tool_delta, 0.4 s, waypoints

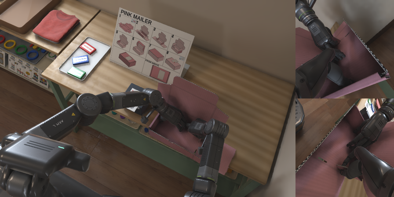R 255 1160 531, 32 94 9, -79 21 58, 28, tips 12 26 125, 20 38 113, -1 99 124, -9 34 97, -27 73 109. L 131 1167 595, 10 98 14, -87 2 48, 86, tips 16 5 124, 22 -96 125, 4 -95 126, -12 -97 121, -27 -96 107. Base. Camera 1924, 1 84 54, 100 -1 0

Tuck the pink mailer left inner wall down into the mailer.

R494492459500500500502t500499500i500501500m503500501r500501500l500502500 L503502513499500500487t498494501i500500500m499497499l500498500 B500500500
